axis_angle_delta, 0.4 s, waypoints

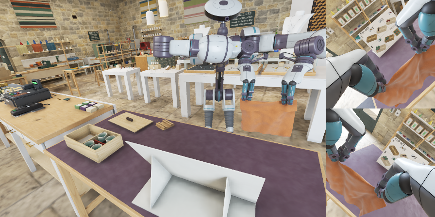R 576 95 1095, 1 0 -100, 99 -16 1, 0, tips 19 55 152, 32 61 154, 5 61 155. L 636 251 1096, 1 0 -100, -84 54 -1, 0, tips 21 -47 154, 30 -62 155, 6 -60 154. Base. Camera 1463 -106 1421, -88 -26 -39, -24 97 -11

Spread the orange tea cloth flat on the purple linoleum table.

right position: 0.0 0.0 -0.1; rotation: -0.25 0.94 -0.22 0.4; thumb: 0.6 2.4 -1.0; index: -0.3 -1.6 -0.7; middle: 0.1 -1.0 -0.5
left position: 0.0 0.0 -0.1; rotation: 0.09 0.93 -0.36 0.6; thumb: 0.3 -3.1 -1.3; index: -0.2 2.0 -0.9; middle: 0.1 0.7 -0.4
base: 0.0 0.0 0.0
